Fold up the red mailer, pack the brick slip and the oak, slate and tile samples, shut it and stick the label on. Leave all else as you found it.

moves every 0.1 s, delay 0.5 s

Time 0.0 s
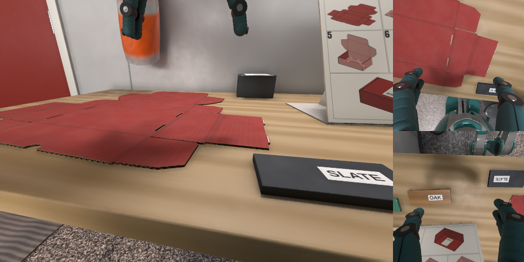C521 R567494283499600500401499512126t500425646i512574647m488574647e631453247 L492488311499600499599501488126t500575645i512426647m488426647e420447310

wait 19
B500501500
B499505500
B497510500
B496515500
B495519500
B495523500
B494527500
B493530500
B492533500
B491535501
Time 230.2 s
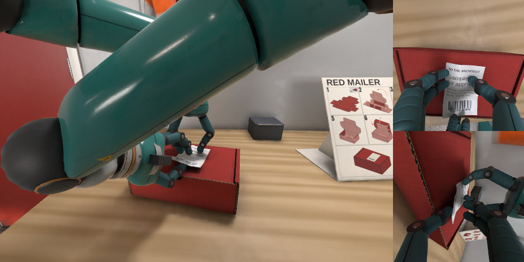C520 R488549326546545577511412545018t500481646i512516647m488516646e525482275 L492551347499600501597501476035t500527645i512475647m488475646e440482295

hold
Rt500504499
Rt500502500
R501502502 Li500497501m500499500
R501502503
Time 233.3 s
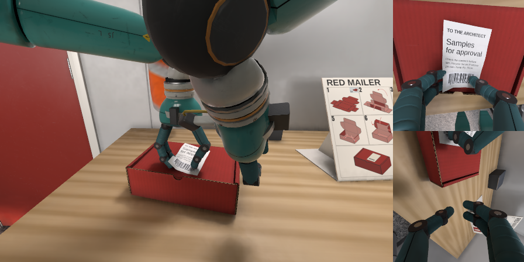C521 R521537308540572557517433572016t500483646i512516647m488516646e562455279 L488551329500600501597500476037t500528645i512473646m488474647e424481293

hold
hold
Li500502500
L498505499499500501500m500499500
L495505499500500502500
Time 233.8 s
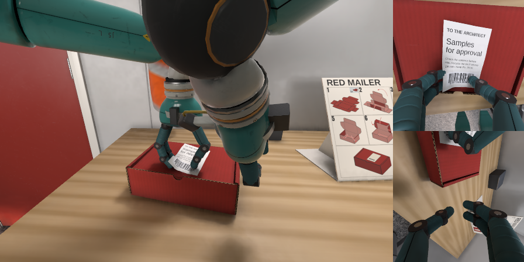C521 R521537307540572557517433572016t500483646i512516647m488516646e562455279 L488551329500600501597500476036t500527645i512473647m488474647e424481293

L492505500500500503500
L489505501500500504500t500498501
L487505501500500505500i500499500
L487506502
L487506503500500504500t500495500
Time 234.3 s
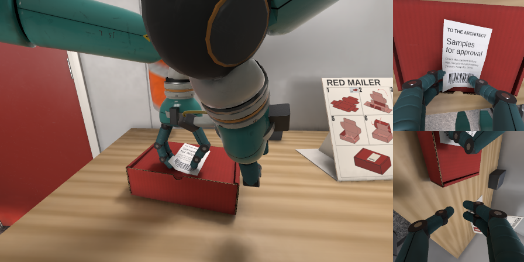C521 R521537307540572557517433572016t500483646i512516647m488516646e562455279 L488551329500600501597500476036t500527645i512474647m488474647e424481293

L486507503
L487507502t500494499
hold
Lt500494499
hold
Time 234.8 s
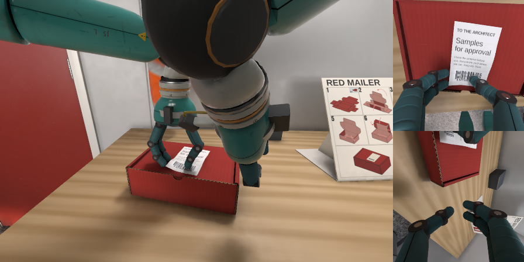C520 R521537307540572557517433572016t500483646i512516647m488516646e562455279 L484551330496600502597504476039t500530646i512474647m488474647e422480293

Lt500495499
L492507502
L485506505
L485506508t500496500
L493506511
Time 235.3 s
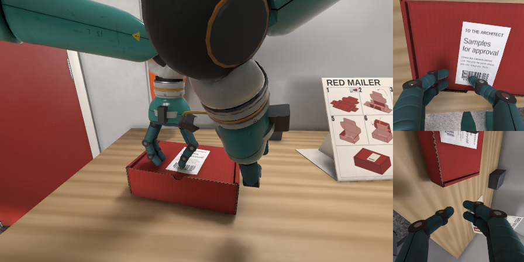C521 R521537307540572557517433572016t500483646i512516647m488516646e562455279 L481551331495600502597505476037t500528646i512474647m488474647e420480293

L500505514t500498501
L503505518t500500501
L505505520t500503502
L505505521t500505502
L505505521t500507502
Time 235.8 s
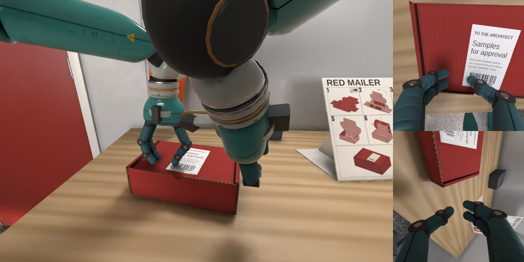C520 R521537307540572557517433572016t500483646i512516647m488516646e562455279 L478551332495600502597506476034t500525645i512474647m488474647e419480293

L506505521t500508502
L506506520t500509502
L505506518t500510502
L503506513t500510503
Lt500510503
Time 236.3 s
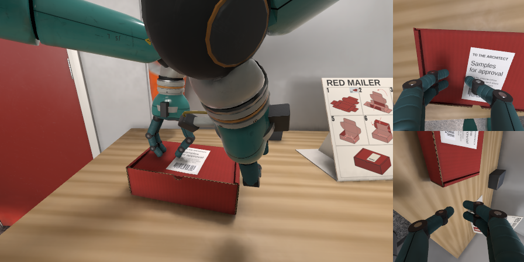C520 R521537307540572557517433572016t500483646i512516647m488516646e562455279 L480551342494600501597506476029t500520644i512474647m488474647e427480294

hold
L500507502
Lt500509502
Lt500509502
Rt500491500i500508500m500509500 L500501501t500519502i500492500m500492500
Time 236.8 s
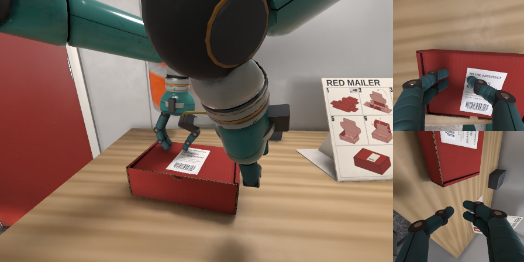C520 R521537307540572557517433572016t500483646i512516647m488516646e562455280 L483551350494600501597506476034t500525645i512474647m488474647e437481295

Rt500483500i500517500m500517500 L500489501t500530500i500483500m500484500
Rt500477500i500523500m500524500 L493474496500499500500t500536497i500479500m500480500
Rt500476500i500525500m500525500 L480460489500499499500t500514498i500485500
L467459481499500498500t500498500
L461463477499500496500t500491501
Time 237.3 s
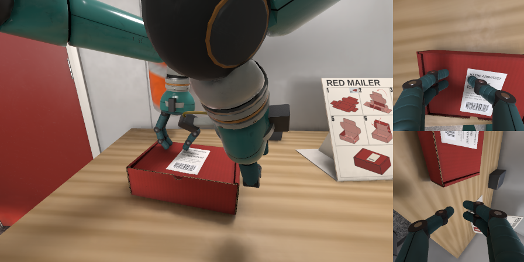C520 R521537307540572557517433572017t500483646i512517647m488516646e562455280 L483551351494600501597506476036t500526645i512474647m488473647e438481295

L464470479498500496500t500493501
L472478483498500498500
L483486489498500499500t500498500
L492494496
hold
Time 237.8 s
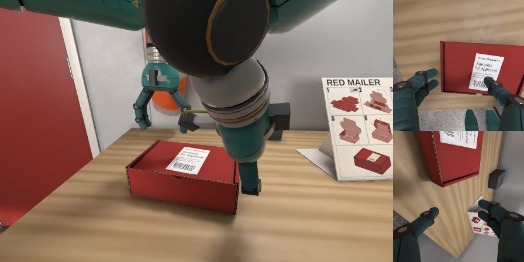C521 R521537307540572557517433572076t500453646i512546647m488546647e562455279 L473533345496600502597504476085t500555645i512453647m488453647e423472294

hold
L500501500500500500500
hold
hold
hold
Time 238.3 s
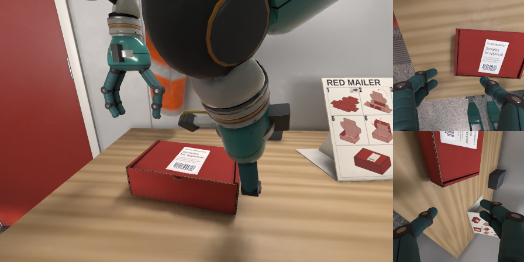C521 R521537307540572557517433572080t500451646i512548647m488548646e562455279 L462524339500600500597500476080t500549646i512452647m488452647e406467289

hold
hold
hold
hold
hold
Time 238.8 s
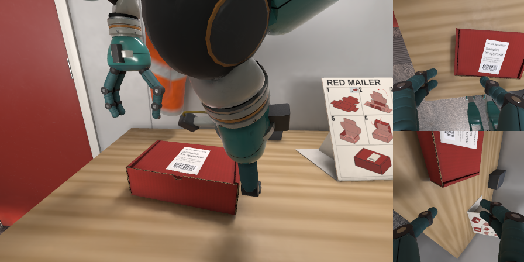C521 R521537307540572557517433572080t500451646i512548647m488548646e562455279 L462524339500600500597500476079t500549645i512452647m488452647e406467289

hold
hold
hold
hold
hold
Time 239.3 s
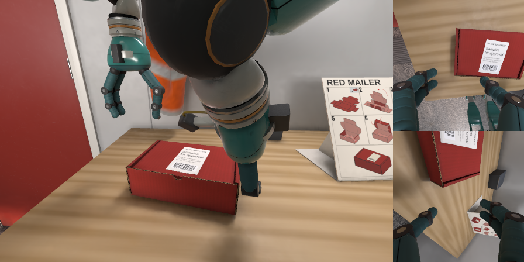C521 R521537307540572557517433572080t500451646i512548647m488548646e562455279 L462525339500600500597500476079t500549645i512452647m488452647e406467289

done
